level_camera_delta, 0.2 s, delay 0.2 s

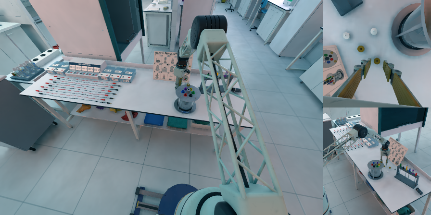R 172 807 929, 0 100 0, -52 0 -85, 50. Base. Camera 866, 0 78 63, 100 0 0

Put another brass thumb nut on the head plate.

R501523500501500499500 B500500500
